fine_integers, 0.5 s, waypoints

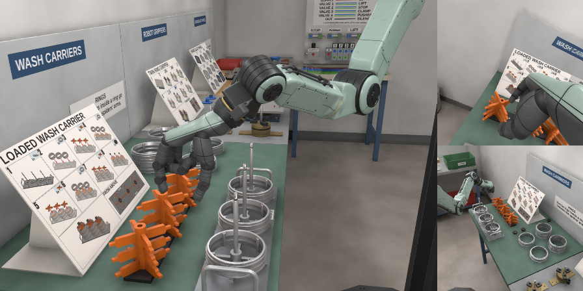R 602 505 196, 13 20 -97, 98 -14 10, 34, tips 20 19 149, 20 92 150, 8 52 90, -13 48 79. Base. Camera 409 1183 543, 16 -92 -35, -99 -16 -2
60151,50502,19587,-23024,-20125,-3487,3392,1960,1905,14886,1957,9178,15001,757,5235,8960,-1340,4838,7937,0,0,0

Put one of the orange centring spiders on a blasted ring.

68298,50955,14984,-21667,-19289,-3744,1798,1959,2742,14788,2016,8288,14903,756,5238,8808,-1340,4838,7843,2,-1,10
